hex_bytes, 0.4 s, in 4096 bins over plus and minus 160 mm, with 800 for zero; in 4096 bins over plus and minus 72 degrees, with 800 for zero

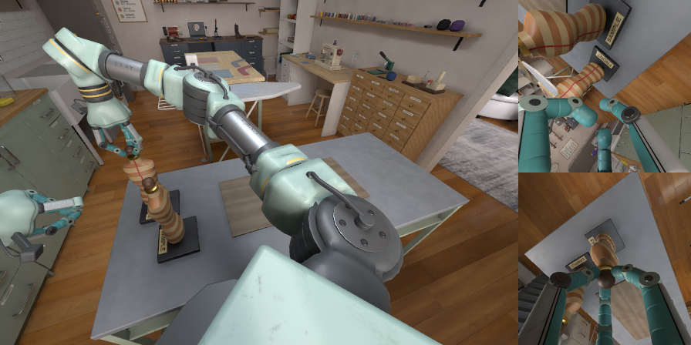R -378 325 455, 0 100 0, 69 0 73, 20, tips 0 -16 146, 16 10 146, -16 10 147. L -419 360 256, 10 77 63, -12 64 -76, 9, tips 0 0 147, 17 -9 108, -16 -10 108. Base. Head -59 42. Camera 603, 0 67 74, 100 0 0

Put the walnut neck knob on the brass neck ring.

81880E8037FE7FED14F5D800800800800800800800800800800800800800800800EEB800800800800800800800800800800800800800800
